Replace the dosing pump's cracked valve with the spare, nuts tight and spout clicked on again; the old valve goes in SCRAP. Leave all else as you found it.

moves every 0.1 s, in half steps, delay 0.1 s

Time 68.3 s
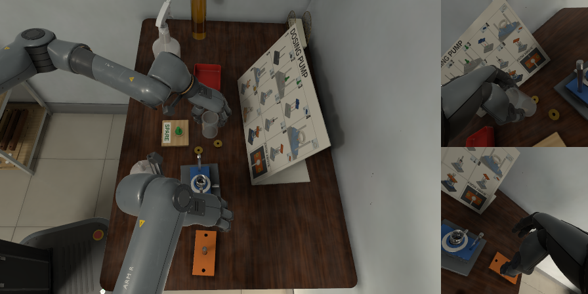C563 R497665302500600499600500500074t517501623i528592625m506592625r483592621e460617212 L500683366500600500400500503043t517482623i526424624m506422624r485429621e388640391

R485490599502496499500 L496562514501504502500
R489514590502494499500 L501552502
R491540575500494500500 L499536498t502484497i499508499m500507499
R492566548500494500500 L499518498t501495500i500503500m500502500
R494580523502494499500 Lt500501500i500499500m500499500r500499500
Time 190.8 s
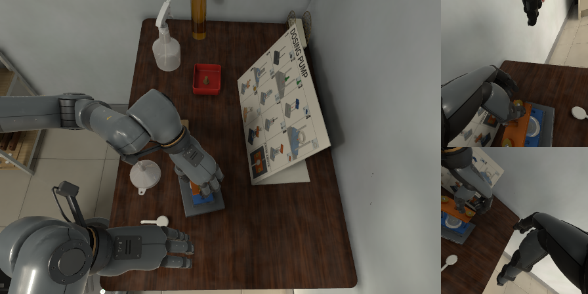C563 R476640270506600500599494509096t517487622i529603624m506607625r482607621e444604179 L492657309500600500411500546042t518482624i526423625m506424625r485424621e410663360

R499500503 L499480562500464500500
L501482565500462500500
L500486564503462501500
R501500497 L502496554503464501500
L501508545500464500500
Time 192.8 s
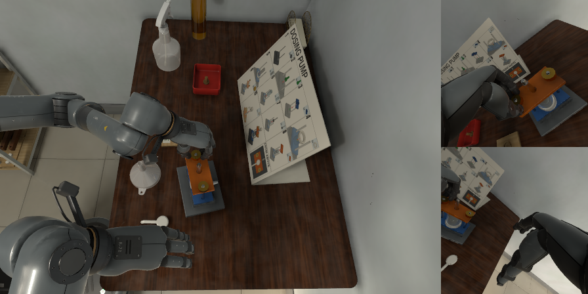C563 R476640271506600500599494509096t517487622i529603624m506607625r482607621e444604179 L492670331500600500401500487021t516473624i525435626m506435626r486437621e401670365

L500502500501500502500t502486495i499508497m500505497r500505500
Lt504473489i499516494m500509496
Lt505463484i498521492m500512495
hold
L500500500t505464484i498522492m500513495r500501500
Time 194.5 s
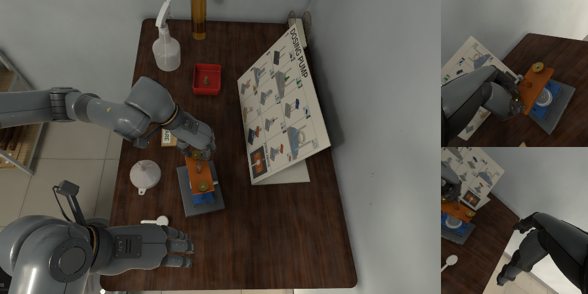C563 R476640271506600500599494509096t517487622i529603624m506607625r482607621e444604179 L492670331500600500401500517018t521470623i525436625m506437625r486443621e398669368

hold
hold
L502498499t498471488i499519493m500509496
L502496499t499489497i499507498m500504499
Lt500501500i500499500m500499500
Lt500501500i500499500r500498500
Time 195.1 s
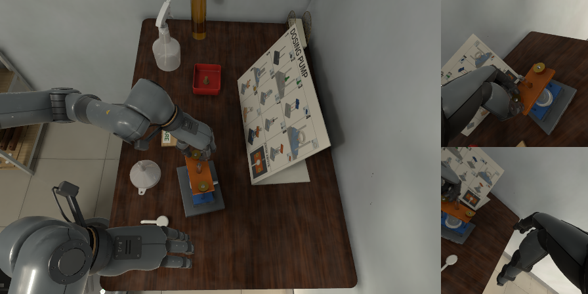C563 R476640271506600500599494509096t517487622i529603624m506607625r482607621e444604179 L492670331500600500401500517019t520471623i525435625m506437625r486443621e399669368

Lt500501500i500498500m500498500r500497500
L500494500t500499500i500499500r500498500
L500476500500502500500t500501500i500497500m500497500r500497500
L498456501500504500500t498507499i501493499m500491499r499488500
L495442498500512500500t497513500i501488500m500487500r499485500
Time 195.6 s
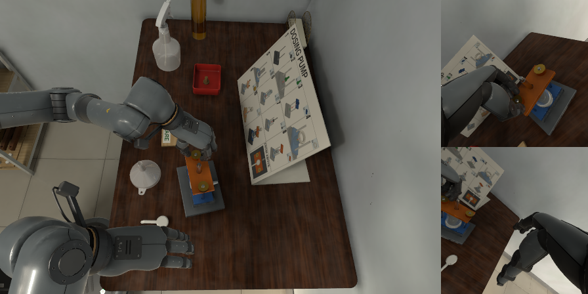C563 R476640271506600500599494509096t517487622i529603624m506607625r482607621e444604179 L492667331500600500402500518024t521474624i525432625m506433625r486439621e401667368

L486438496500520500500t497514500i501487500m500486500r498482500
L463454490500524500500t498509500m500491500r499487500
L439480483498526501500
L427506469499530503500t499501500i500499500
L428526455501532502500
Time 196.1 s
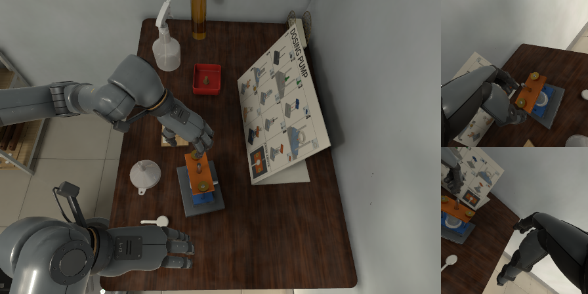C563 R476640271506600500599494509096t517487622i529603624m506607625r482607621e444604179 L483656328500600500407500538053t518488623i527418625m506418625r484419621e399666370

L447548440501532502500
L465566428498532501500
L479572423498532501500
L481574424499532503500
L481572424499532503500
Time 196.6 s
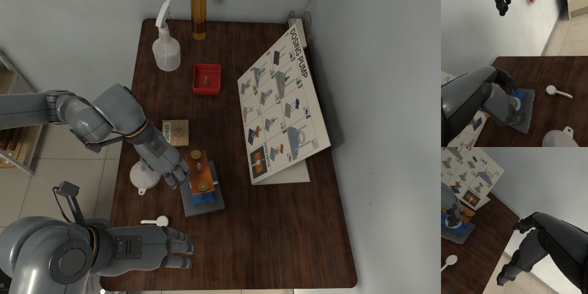C563 R476640271506600500599494509096t517487622i529603624m506607625r482607621e444604179 L471671311500600500423500563053t517488624i527418625m506418625r484418621e393675367

L482572425498532501500
L483572432500530500500
L485568442500528500500
L490558465498520501500
L494542485498514501500
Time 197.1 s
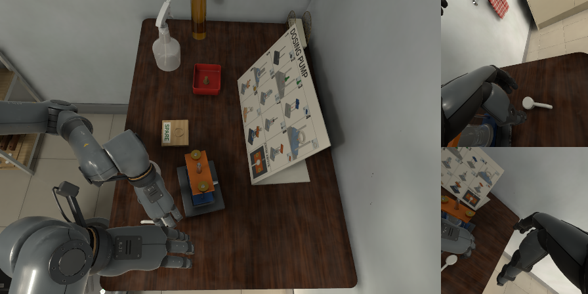C563 R476640270506600500599494509096t517487622i529603624m506607625r482607621e444604179 L467689293499600501443499582053t517488624i527418625m506418625r484418621e391680362

L498522496
hold
hold
hold
L506520503
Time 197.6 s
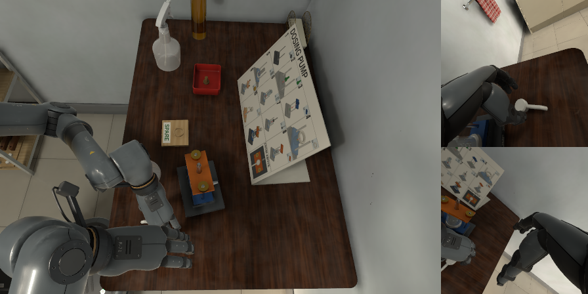C563 R476640271506600500599494509096t517487622i529603624m506607625r482607621e444604179 L467694292499600500446500584053t517488624i527418625m506418625r484418621e390680362

L510540506500496500500t500497500i500503500m500503500r500503500
L506548503t500491500i499508500m500508500r501508500
L503540501t500488500i499512500m500512500r501512500
L500524500t500489500i499513500m500512500r501512500
Lt500490500i499513500m500512500r501512500
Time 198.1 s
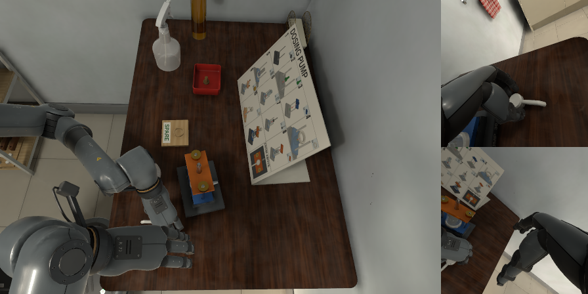C563 R476640271506600500599494509096t517487622i529603624m506607625r482607621e444604179 L468703292499600500445500584032t517478624i526430625m506429625r485429621e387682362

Lt500490500i499507500m500505500r500505500
Lt500497499i500504499m500501499r501506500
Lt502485496i499508497m500503498
Lt503475492i499514495m500507497
Lt503472490i499516494m500508497
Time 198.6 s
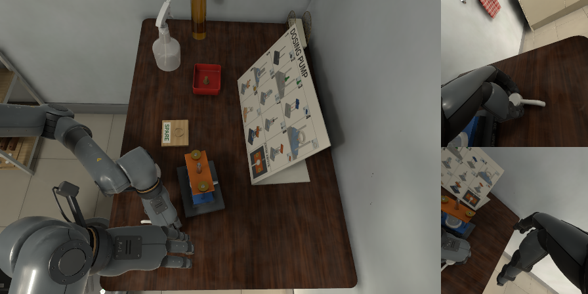C563 R476640271506600500599494509096t517487622i529603624m506607625r482607621e444604179 L468703292499600500445500584026t517475623i525433625m506432625r486438621e387682362

Lt503471490i498519494m500511497r500501500
Lr500502500
Lt504473491
L500496500t505468487i498522492m500513495
L500480500t507456478i498529488m500517493
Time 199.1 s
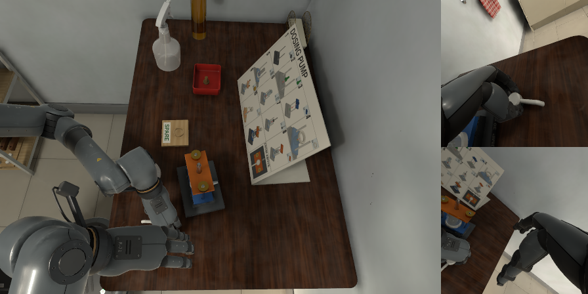C563 R476640271506600500599494509096t517487622i529603624m506607625r482607621e444604179 L468702292499600500445499584025t516474623i525433625m506432625r486440621e387682362

L502460499500498500500t508454477i497530487m500518493
L502434499500494500500t508454476i497532486m500519492r500502500
L502414499500492500500e529484495
L510406506500490500500e536478494
L518406516500490500500e542472498
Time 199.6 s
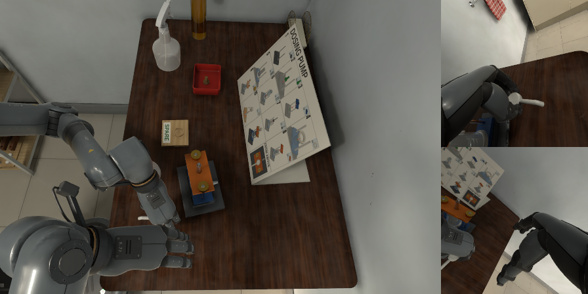C563 R476640271506600500599494509096t517487622i529603624m506607625r482607621e444604179 L469685293499600500440500580024t515473623i525434625m506431625r486442621e394678361

L530412529500490500500
L541418542500490500500
L549426549500490500500t509455477i497531486
L551432552500492500500
L550434555499492498500t509456478i497530487
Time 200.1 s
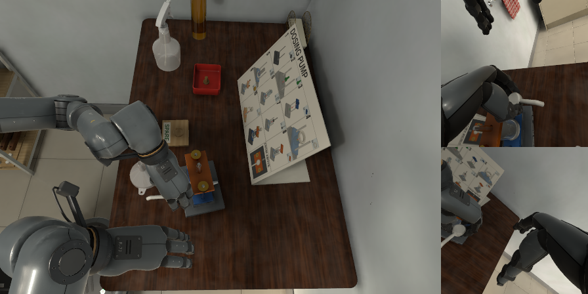C563 R476640271506600500599494509096t517487622i529603624m506607625r482607621e444604179 L480664304499600500434499575024t515473623i525434625m506431625r486442621e405667363

L550432555499490498500
L549434553500490500500
L546440548502492499500
L537456539501492497500t508457479m500518493
L528474530499492498500
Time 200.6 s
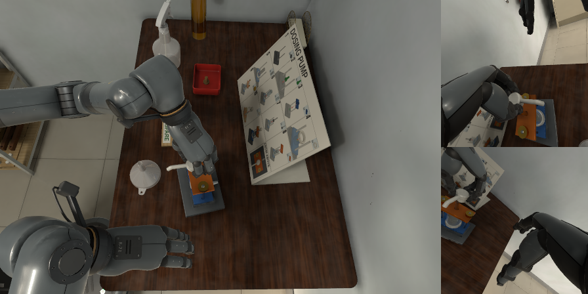C563 R477640271506600500599494509096t517487622i529603624m506607625r482607621e444604179 L492649317500600500428500569024t516473623i525433625m506431625r486442621e413655364

L517498518500494500500
L507518508
L502518504
hold
hold
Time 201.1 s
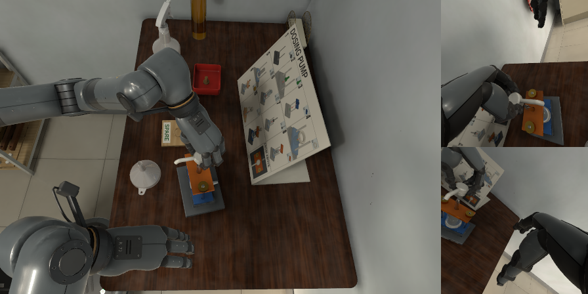C563 R476640271506600500599494509096t517487622i529603624m506607625r482607621e444604179 L495650320499600500426499567024t516473623i525433625m506431625r486442621e413655364

hold
L499502498500498500500
L497506499
L497508499
L498510501500498500500
L496510502
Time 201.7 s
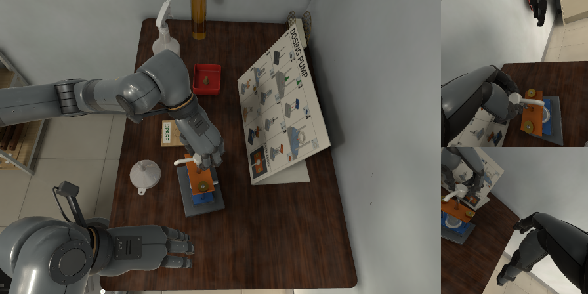C563 R476640271506600500599494509096t517487622i529603624m506607625r482607621e444604179 L494652320499600500425500566024t516473623i525433625m506431625r486442621e412656365

L496510502
L498510501
L497510499500498500500t509457479
L497510499
L498510501
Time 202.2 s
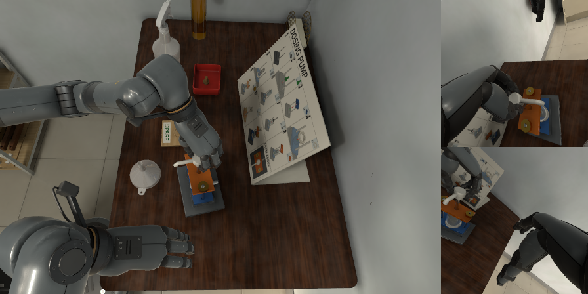C563 R476640271506600500599494509096t517487622i529603624m506607625r482607621e444604179 L494654320499600500424500565024t517473623i525433625m506432625r486442621e410658365

L500510500
L500510500
hold
L500502500
hold
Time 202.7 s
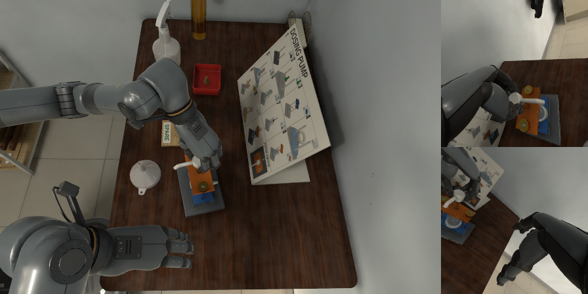C563 R476640271506600500599494509096t517487622i529603624m506607625r482607621e444604179 L494656320499600500424500565024t517473623i525433625m506432625r486442621e410659365

hold
L500508500
L498516501
L498522501
L498528501
L498532501
L499538503
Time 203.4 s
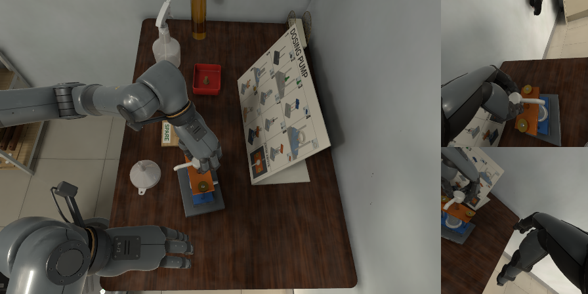C563 R476640270506600500599494509096t517487622i529603624m506607625r482607621e444604179 L494658320501600500424501565024t517473623i525434625m506432625r486442621e408660365

L501544502t506456477
L502546504
Lt506455477
Lt507454476i497531487
hold
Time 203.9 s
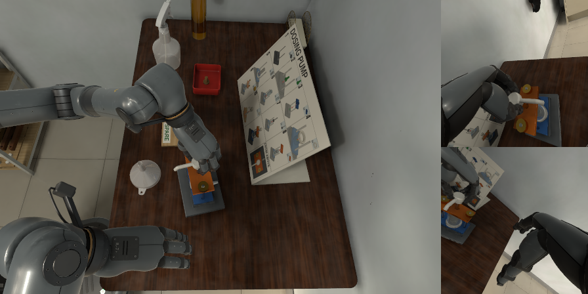C563 R475640270506600500599494509096t517487622i529603624m506607625r482607621e444604179 L493659320502600500424502565024t516473623i525434625m506432625r486442621e408661365

hold
L502526504
L502512504
L502500504
L501492502
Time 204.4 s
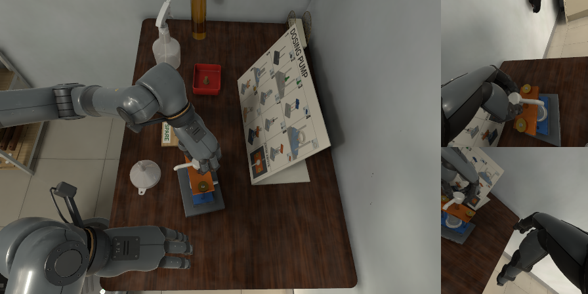C563 R476640270506600500599494509096t517487622i529603624m506607625r482607621e444604179 L494659320500600500424500565024t515473623i525434625m506431625r486442621e409660365

L498490501
hold
Lt509455478
hold
Lt509456478i498530487
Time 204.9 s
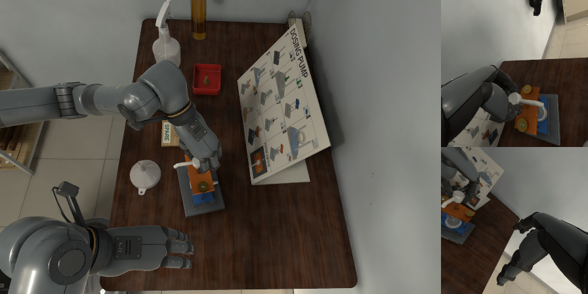C563 R476640270506600500599494509096t517487622i529603624m506607625r482607621e444604179 L494658320500600500424500565024t514473623i525434625m506431625r486442621e409660365

L500504500
L500508500t506466487i498523492m500514495
L498508501t502488497i499508498m500505499
Lt500501500i500499500m500499500r500499500
Lt500501500r500498500
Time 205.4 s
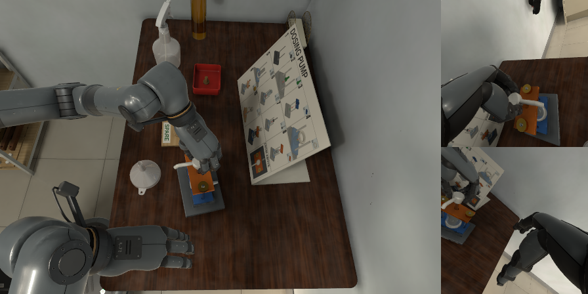C563 R476640271506600500599494509096t517487622i529603624m506607625r482607621e444604179 L494659320500600500424500565027t515475623i525433625m506430626r486442621e409660365

Lt500501500i500498500m500498500r500497500
Lt500501500i500498500m500498500r500497500
Lt500505500i501495500m500495500r499493500
Lt502510500i501490499m500490499r499485500
Lt502514500i501487499m500486499r498480500
Lt502515500i501485499m500484499r499483501
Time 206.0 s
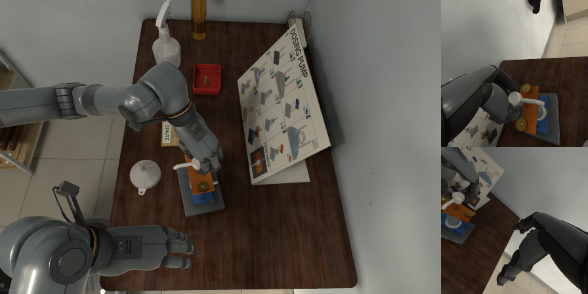C563 R476640271506600500599494509096t517487622i529603624m506607625r482607621e444604179 L494659320499600500424500565042t515482623i526424625m506422625r485430621e408660365

Lt501513501i501488500r498483500
Lt500508500m500495500
L500500500
Lm500501500
L500498500
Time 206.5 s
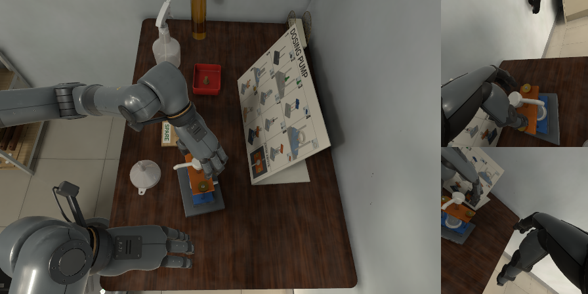C563 R476640271506600500599494509096t517487622i529603624m506607625r482607621e444604179 L494659320499600500424500565070t516497623i527410625m506409625r484410621e408660365

L500480500
L500460500t500502500i500498500m500498500r500498500
L499438503t500508500i501492500m500492500r499492500
L495424507t500513499i501490500m500487500r499488500
L488414520t501514498i501489499m500486500r499486500
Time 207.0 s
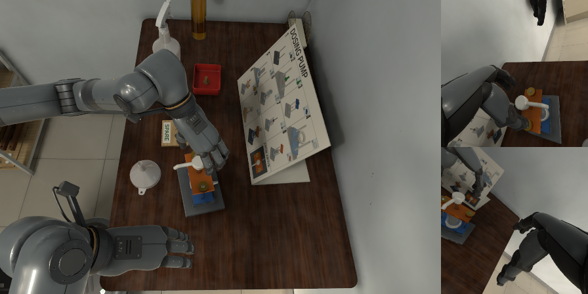C563 R477640270506600500599494509096t517487622i529603624m506607625r482607621e444604179 L493645321499600500424499565089t516506623i528401625m506400625r483400622e412654365

L483414532i501491499m500490500
L482416537e504446525
L482426535e493440538
L485444526i500499500e488448536
L491464516e492464523
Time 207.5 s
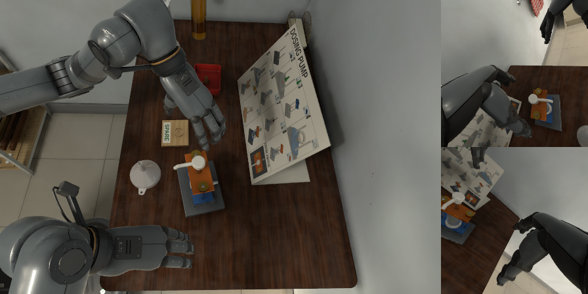C563 R476640271506600500599494509096t517487622i529603624m506607625r482607621e444604179 L489627329499600501424499565096t517513621i529396624m506393625r482393621e413640372

L498482508
L499494503499500498500
hold
hold
L500500500
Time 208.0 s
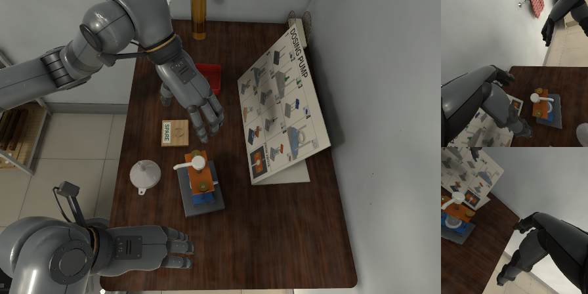C563 R476640271506600500599494509096t517487622i529603624m506607625r482607621e444604179 L488625330500600500424500565096t517513621i529394623m506393625r482393621e412638374

hold
hold
hold
hold
hold
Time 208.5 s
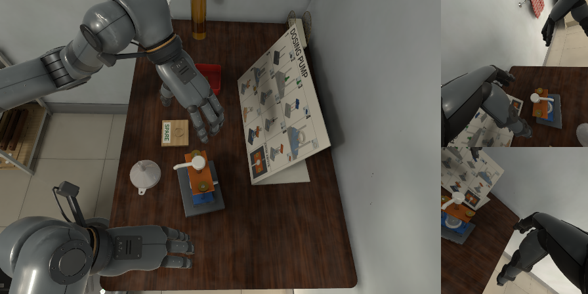C563 R476640271506600500599494509096t517487622i529603624m506607625r482607621e444604179 L488625330500600500424500565096t517513621i529394623m506393625r482393621e412638374

hold
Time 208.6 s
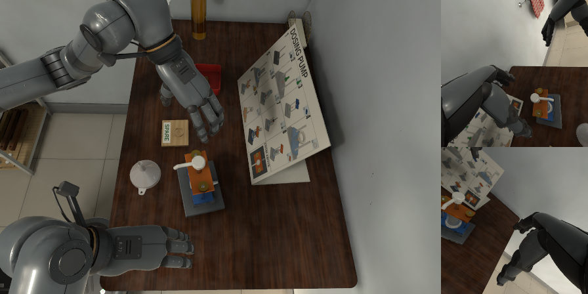C563 R476640271506600500599494509096t517487622i529603624m506607625r482607621e444604179 L488625330500600500424500565096t517513621i529394623m506393625r482393621e412638374

hold
hold
hold
hold
hold
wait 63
done
